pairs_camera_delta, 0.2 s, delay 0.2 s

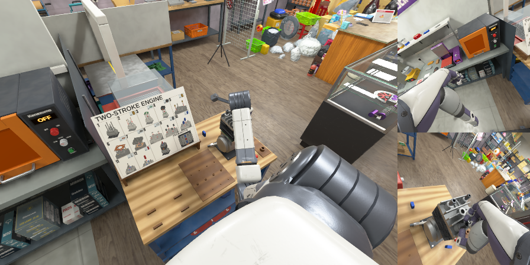R 176 -48 832, 1 69 73, 43 -66 62, 10, tips 18 29 106, 18 65 108, 7 43 74, -10 41 64, -22 40 57. L -575 321 114, 12 58 80, 70 52 -49, 96, tips 15 12 123, 21 -106 124, 4 -106 125, -13 -107 122, -28 -104 102. Base. Head -44 47. Camera 817, 0 -68 -73

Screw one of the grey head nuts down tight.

R: position x=+0 y=-2 z=+1 rotation rx=-0.1 ry=-34.6 rz=-36.2 thumb thumb_x=+0 thumb_y=+0 thumb_z=+0 index index_x=+0 index_y=+0 index_z=+0 middle middle_x=+0 middle_y=+0 middle_z=+0 ring ring_x=+0 ring_y=+0 ring_z=+2 little little_x=+0 little_y=+0 little_z=+2 | L: position x=+0 y=+0 z=+0 | base forward=+0 left=+0 turn_left=+0.0
